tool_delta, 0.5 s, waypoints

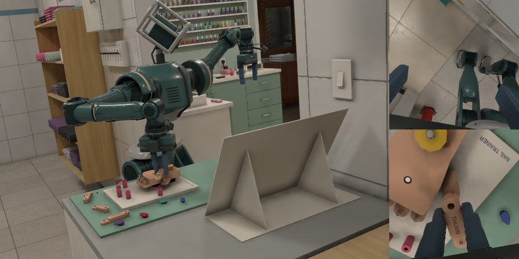R -156 439 1350, 0 100 0, 97 0 -23, 22. L 226 251 1996, 0 100 0, -58 0 -81, 110. Base. Camera 529, -2 22 97, 99 11 0

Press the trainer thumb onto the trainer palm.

R499500515500501501478 L500500500 B500500500
